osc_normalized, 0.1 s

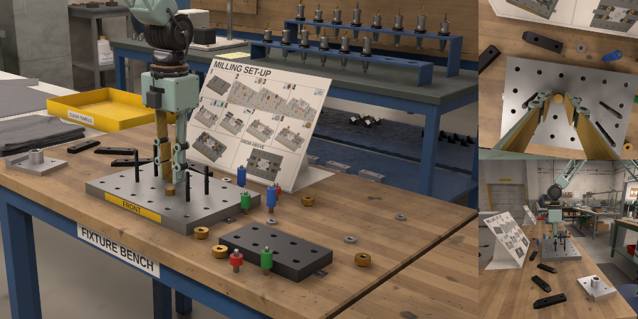R 871 60 906, 0 0 -100, 0 -100 0, 35. Camera -124 -1056 1436, 70 63 -32, 67 -74 1

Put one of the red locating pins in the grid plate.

[0.003, -0.006, 0.040, 0.000, 0.000, 0.000, 0.61]
